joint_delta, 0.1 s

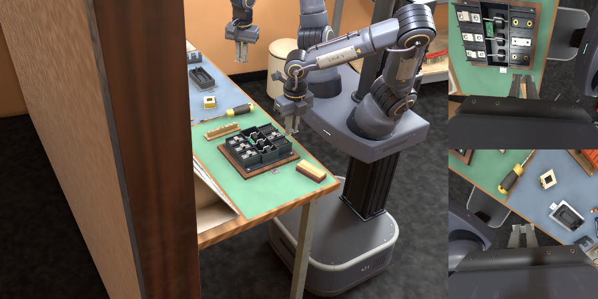R joints -29 -1 -26 115 -22 68 -29, 342 -260 1027, 0 0 -100, 66 -75 0, 11. L joints -1 20 24 111 -30 63 -48, 389 127 984, 0 1 -100, -100 -1 0, 11. Torso joints 499. Base. Camera 1146 1091 1915, -36 -67 -64, -88 48 0

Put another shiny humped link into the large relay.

R501498501501500502415489 L468541500480487492546489 B500500500
